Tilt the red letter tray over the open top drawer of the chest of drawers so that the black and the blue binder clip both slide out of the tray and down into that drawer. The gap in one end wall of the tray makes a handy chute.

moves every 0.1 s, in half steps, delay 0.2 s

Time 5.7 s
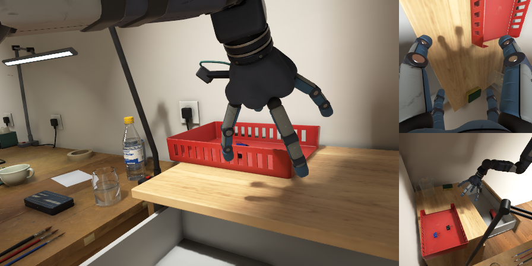C513 R530528359533583544593464499150t500414647i586500647m500586647r414500647e465487286

hold
B500503500
B501511498
B503522496
B505533495
B506542493
B507550492
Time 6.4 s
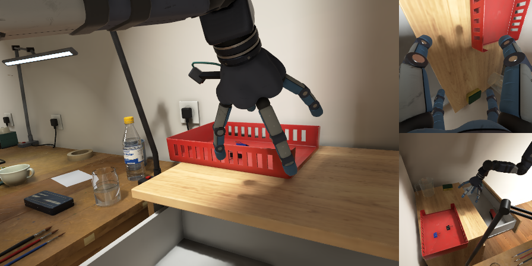C513 R524528364533583544593464498150t500414647i586500647m500586647r414500647e459487291

B508556491
B509561490
B509563489
B509564489
B509564489
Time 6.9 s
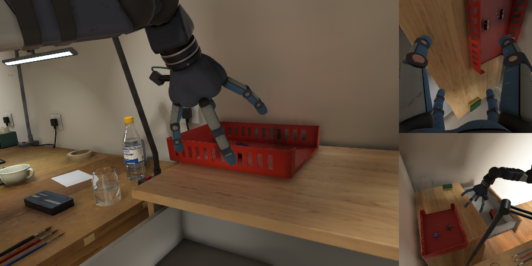C513 R503528382534583543593464495150t500414647i586500647m500586647r414500647e435487312

B509561490
B509556491
B507550492
B506543493
B505534494
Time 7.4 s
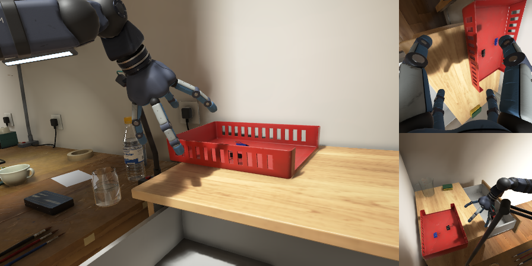C513 R481528403536583542593464491150t500414647i586500647m500586647r414500647e412487334

B503523496
B501512498
hold
hold
R506500499498498499500t500501500i499500500m500499500r501500500 B500500500
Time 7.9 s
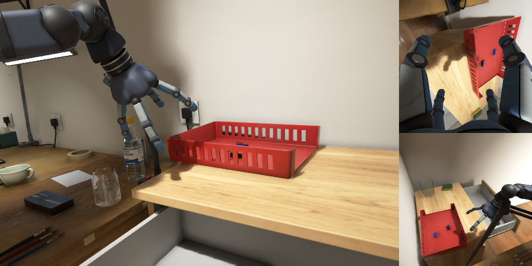C513 R476528408537583541593464490150t500414647i586500647m500586647r414500647e404487341

R510500497497496498500t500505500i495500500m500495500r505500500
R515502496494494495500t500508500i492500500m500492500r508500500
R519502494492492494500t500510500i490500500m500490500r510500500
R525500493489490495500t500510500i490500500m500490500r510500500
R531500491487490493500t500508500i489500500m500489500r511500500
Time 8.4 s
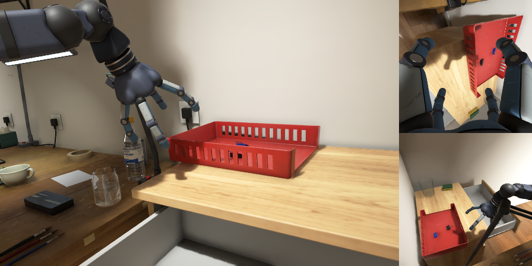C513 R479529408537584539592461496140t500422647i578500647m500578647r422500647e406487342

R530498492489490492500t500506500i489500500m500489500r511500500
R526498492489490495500t500505500i489500500m500489500r511500500
R529498491489492495500t500506500i489500500m500489500r511500500
R530498492489492495500t500507500i489500500m500489500r511500500
R526498494489492495500t500508500i489500500m500489500r511500500
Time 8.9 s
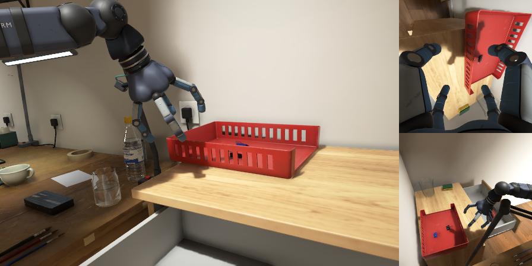C513 R487529405539586534589456509113t500433647i562500647m500562647r438500647e410485345

R528496496492494494500t500508500i496500500m500496500r504500500
R527496497492496494500t500508500i496500500m500496500r504500500
R528496498492496494500t500509500i496500500m500496500r504500500
R526498502492496494500t500499500i499500500m500499500r501500500
R529498504492498494500t500507499i483500497m500483497r517500497
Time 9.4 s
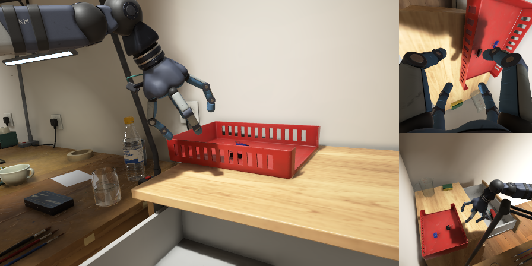C513 R495528404542586528586452519089t500446647i552500647m500552647r448500647e414483349

R530498510493500493500t500501500i499500500m500499500r501500500
R531498512494502491500t500505500r500500499
R528502513496504492500t500502500i506500501m500506501r494500501
R527502514496506492500
R524500515496506492500
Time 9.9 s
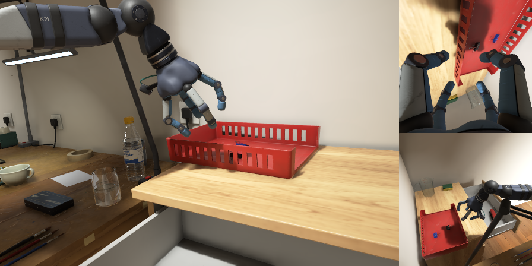C513 R503528407547585524583448521083t500450647i549500647m500549647r452500646e418479355

R518500513496504492500
R513500509497502493500
R508502506498502496500
R505500504500502497500
R500500500
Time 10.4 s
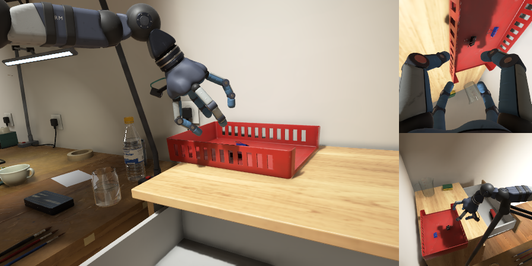C513 R508528410553582520580444519083t500450647i549500647m500549647r451500647e420476360

hold
hold
R506510499t500502500i498500500m500498500r502500500
R510522497t500505500i495500500m500495500r505500500
R510528497t500508500i491500500m500491500r509500500
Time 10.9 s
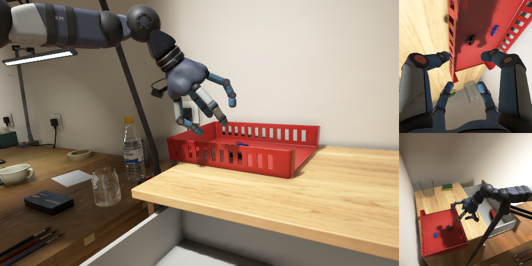C513 R509530409553582520580443519082t500451647i549500647m500549647r451500647e420476360

R508532496t500511500i489500500m500489500r511500500
R505536496t500512500i488500500m500488500r512500500
R501540498t500512500i488500500m500488500r512500500
R499540502t500503499i494500499m500494499r505500499
R500538500t500508497i487500496m500487496r512500496
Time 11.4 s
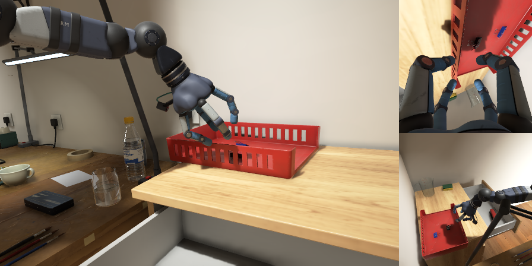C513 R510538409553582519580443519054t500466647i535500647m500535647r464500647e422475360

R500536500t500502500i498500500m500498500r502500500
R498536499t500505501i497500501m500497501r504500501
R500530500t500506502i499500502m500499502r501500502
R501526498t500504501i496500501m500496501r504500501
R500520500t500505500i495500500m500495500r505500500
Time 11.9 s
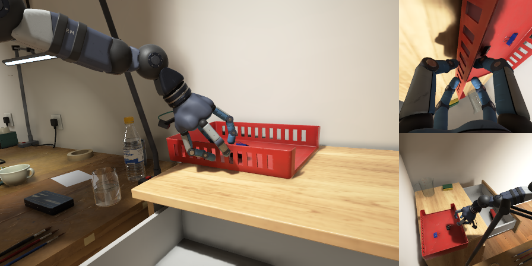C513 R510549409553582520580443519038t500474647i528500647m500528647r472500647e425472362

R498516499t500506500i494500500m500494500r505500500
R500512500i494500500m500494500r506500500
R500510500t500505500i494500500m500494500r505500500
Rr505500500
Rt500505498i492500497m500492497r507500497
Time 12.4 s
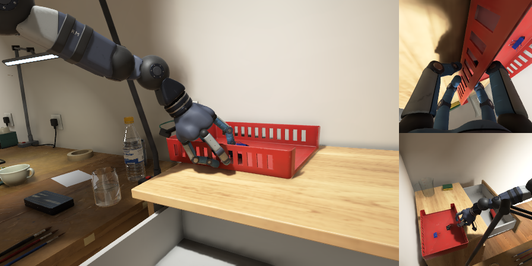C513 R510553408553582520580443519024t500481647i521500647m500521647r478500647e428470363

Rt500510495i487500493m500487493r513500493
Rt500515493i480500489m500480489r519500490
Rt500514492i480500488m500480488r519500489
Rt500506497i489499494m499489494r510502495
Rr506504497
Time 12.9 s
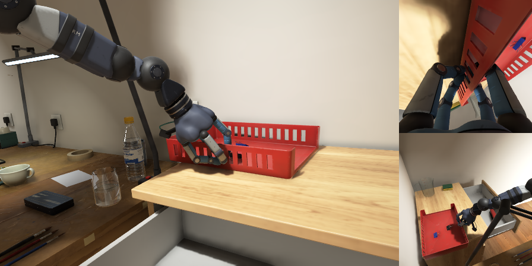C513 R510553408553582519580444519006t500490643i512502643m501512643r490497642e428470363

hold
Ri489497494r506505497
R502500501
R502498501
R500494500
R498486499i489496494m498489494r506506497
R500476497
R497468493r505507498
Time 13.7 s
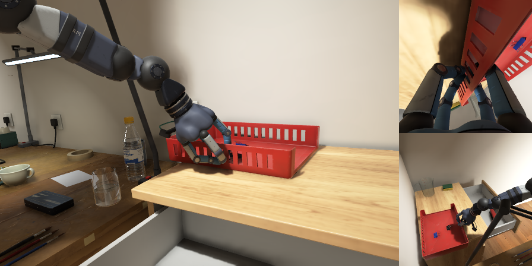C513 R510552408553583519580444519007t500489643i512501643m501512643r490497642e427471363

R494462491
R491462486t500508496i486496492m496485491r507506497
R492470487t501509495i483497490m495482489r508505496
R494480491t501511493i480497487m494480487r510505494
R498490496
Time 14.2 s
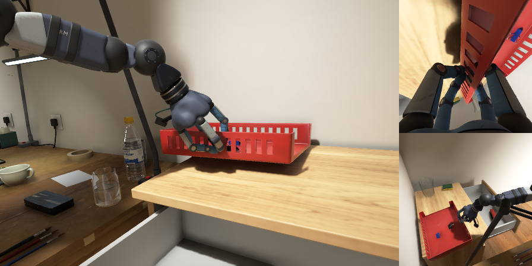C513 R508543406553583519581444520008t500489644i513501644m504513644r491500642e420477358

Rt501511494m493481488
Rt501510494m493481487
R500498500504500498500
hold
hold
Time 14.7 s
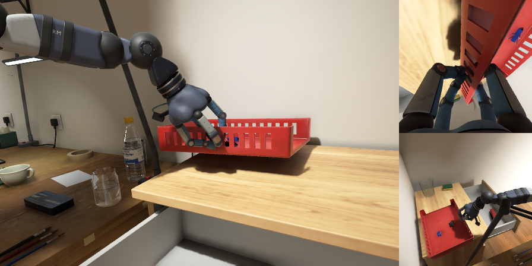C513 R508542405553583519581444520007t500489643i513501644m504512644r491500642e420478357

Rt501510494m492480487r509505495
Rt501510494
R502498504t501510494i480497487m491480487
R502498504504500498500t502510494
Rt502510495
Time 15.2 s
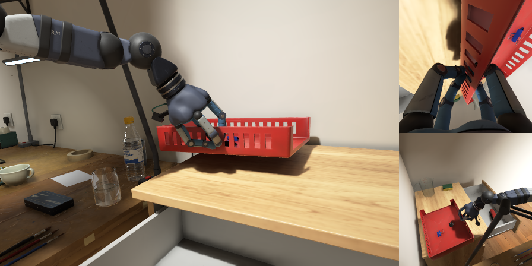C513 R508542405553583519580444519007t500489643i513501644m504512644r491500642e420477357

R501498498t502510495
Rt502510495m491480487
Rt502510494m490480486
R500496497503502500500t502510494r508506496
R503490490506506499500t502510494
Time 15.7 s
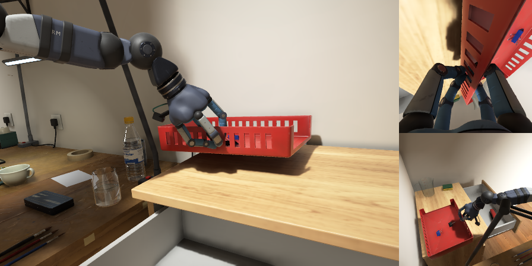C513 R508542405553582520580443519007t500489644i513501644m503512644r490500642e420478357

R506484477508512499500t502510494
R511478468511520498500t502510494m490480486
R514472461513526499500t502510495
R518466451513530502500t502510494m489480486
R522462449515532503500t502510494
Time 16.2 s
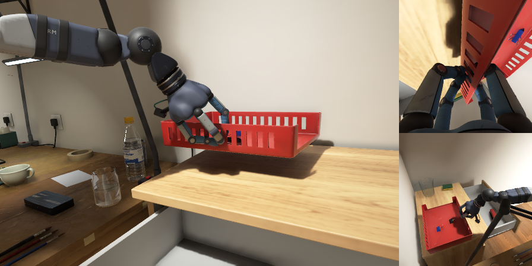C513 R509538399555582517582443507007t500490644i513501644m503512644r490500642e418479354

R522462449516532502500t503510494i479497486
R521464451515534503500t503510494
R522468452515534503500t503510494
R526468454515532503500t503509494m489480486
R522470452514534505500t503509494r508507496
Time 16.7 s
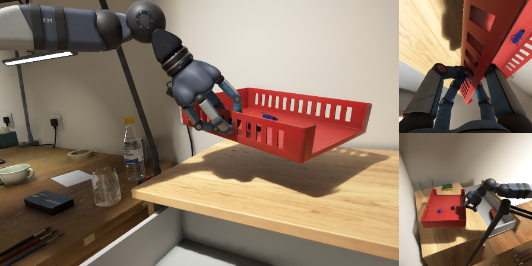C513 R516528384556583510581449471007t500490644i512501644m502512644r490499642e421479352

R523470455513534502500t503509494i480496486
R523472458513532502500t503510494
R523474458515532503500t503509495
R522476459516532502500t503509495
R522480459517532500500t503509494m489479485
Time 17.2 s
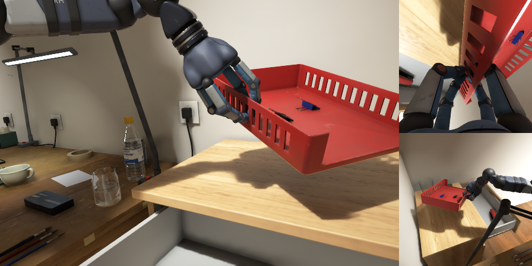C513 R521521372553585503571458444007t500490643i512501644m502512644r490499642e428475352

R524484460517532500500t503509495
R527486466516530499500t503509494r508508496
R527490470515528496500t503509495m489479485
R527494470515528496500t503509495
R528496471516526495500t503509495
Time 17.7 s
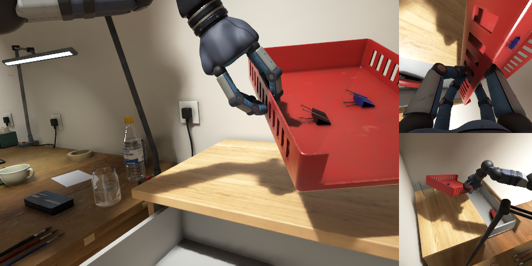C513 R528517361551586501552470420007t500490643i512501644m501512644r489499642e434472348

R530498475516524495500t503509495r508509496
R526502477516522495500t503509495i480495486m490479484
R525502479516520492500t503509495r509509496
R522504479516518492500t503508495
R519506481517512493500t503508495
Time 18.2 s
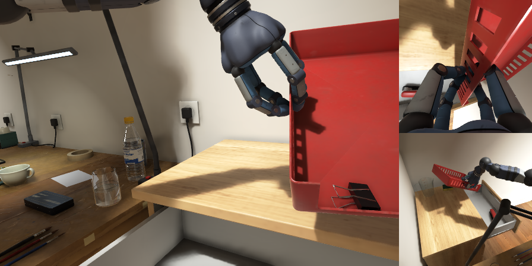C513 R536517354553585501530482406006t500490643i512502644m500512644r489499642e438470343

R516506482517508493500t503508496m491479485r510510496
R509506484517504493500t503508495r511511495
R505506486517500493500t503508496i481494487m493480486
R495506486517496487500t503507495r512513494
R481506489517492480500t503507495i482493487
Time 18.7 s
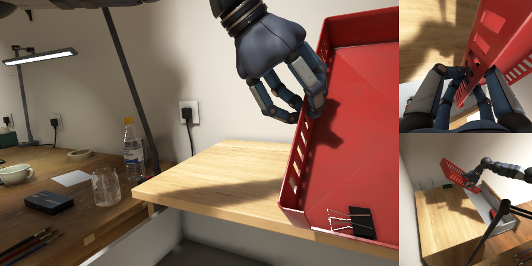C513 R540519349557581511521499402003t500491643i510502643m498510643r487497643e438471334

R461506492518488476500t503507496m496482487r513514493
R445506494517484473500t503507496i482492487
R430508494517482470500t503508496i481491487m497482487r515515492
R426510493517484470500t503508496m498482488
R424514492518488469500t503508496i482489487m499483489
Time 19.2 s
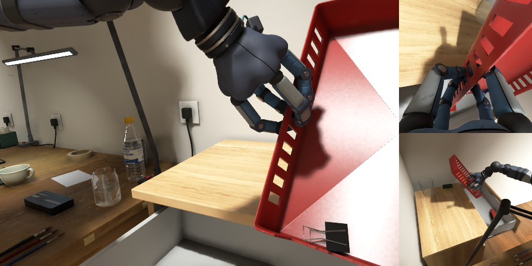C513 R528521348570565531532510406001t500491643i509503643m496508641r487495643e421482325

R425516490518492469500t503508496i482488487m500484490r516516491
R427518489516494467500t502509495i482486487m502485490
R433518486516494467500t502509495i483485488m503485491r517517490
R436520483515496469500t502509495
R440520481516496467500t502509495m503485491
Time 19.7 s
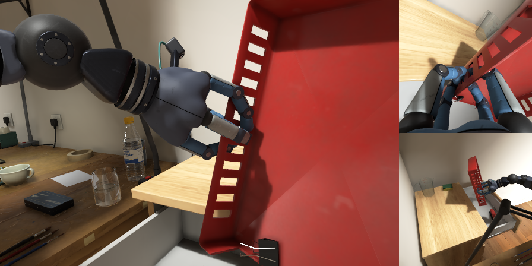C513 R510524346580540545542516411000t500492643i508504642m494507641r488495644e397489324

R449518482516498472500t502509495m504485491r518518490
R464514481512500477500t502509494i483484488r518517489
R477510488509498481500t502510494m505485491
R485504489505498486500t502510494r519518488
R490502493503500492500t502510494m505485491
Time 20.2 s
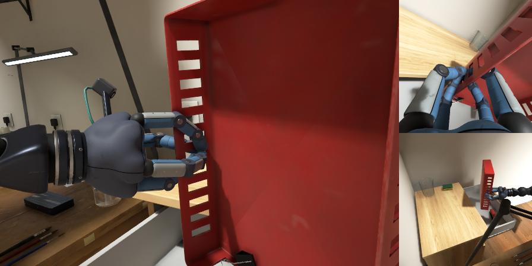C513 R496529341585511551549518415000t500492643i508504642m495507641r488495644e395490321

R495502496501500496500t501510494i483484488m506485491
R498500499498500496500t501510494
Rt501510495
Rt501510494m507486491
R500500500496500499500
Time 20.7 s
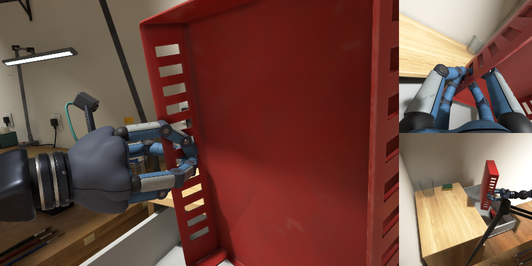C513 R494530340586506551549518415000t500492643i508504642m496507641r488495644e397489319

Rt501510494i483484489m508485492r520517488
hold
hold
hold
Rt501511494i482484488m509485491r520517487
